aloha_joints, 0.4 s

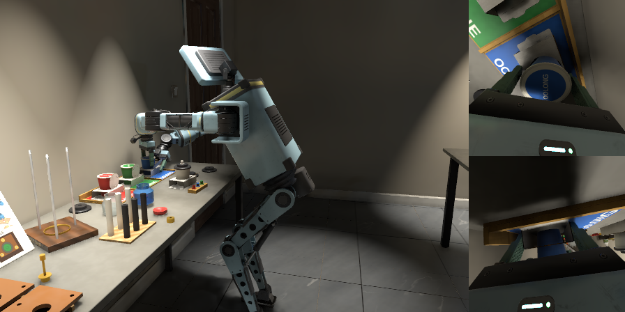R joints 99 28 -87 71 122 -47 110, 596 -31 23, 1 78 -63, -100 0 -3, 84. L joints 120 6 -101 63 95 -80 110, 599 21 75, 0 0 -100, 80 -60 0, 94. Torso joints 366. Base. Camera -426 1764 533, 28 -93 -21, -96 -29 -1
[2.096, 0.105, -1.759, 1.098, 1.656, -1.401, 1.916, 0.85, 1.727, 0.487, -1.516, 1.244, 2.125, -0.828, 1.918, 0.77, 0.366, 0.000, 0.000, 0.000]

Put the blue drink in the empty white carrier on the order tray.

[2.118, 0.102, -1.788, 1.099, 1.688, -1.387, 1.915, 0.85, 1.729, 0.490, -1.518, 1.253, 2.123, -0.824, 1.925, 0.89, 0.365, 0.000, 0.000, 0.000]
